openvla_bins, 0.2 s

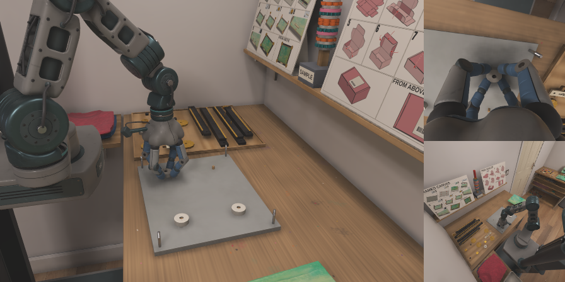R -131 81 947, -1 90 44, 37 -40 84, 28, tips 0 -23 156, 23 0 157, 0 24 157, -24 0 157. Base. Camera 520, 1 -90 -44

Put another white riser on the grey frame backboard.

128 129 128 128 128 128 21 128 128 128 129 128 129 128 128 128 129 128 127 128 128 128
